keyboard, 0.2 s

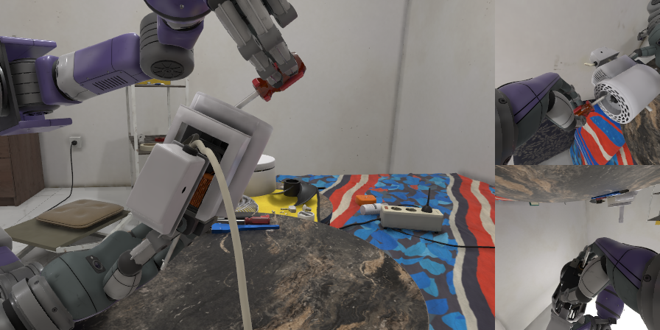R -60 135 342, 72 -69 2, 22 26 94, 75, tips 23 4 124, 21 95 126, 4 94 125, -12 93 121. L 28 -16 355, 59 79 17, -2 -20 98, 19, tips 15 -30 124, 23 -64 125, 6 -64 125, -10 -43 55. Camera 375, 0 23 97, 100 -2 0

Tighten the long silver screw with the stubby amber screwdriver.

R> x15 L> a5 r4 w3 q5 l5 x15
